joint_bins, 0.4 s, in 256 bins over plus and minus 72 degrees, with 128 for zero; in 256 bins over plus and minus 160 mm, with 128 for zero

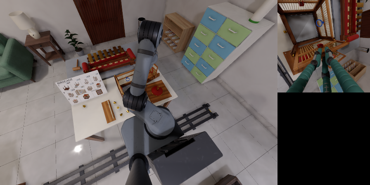R joints -27 69 36 123 82 23 -75, 571 -136 361, 47 2 -88, 74 53 41, 14. Torso joints 956. Base. Camera 0 142 1053, 45 -20 -87, -41 -91 0

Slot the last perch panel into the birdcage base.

104 154 160 105 150 130 102 0 128 128 128 128
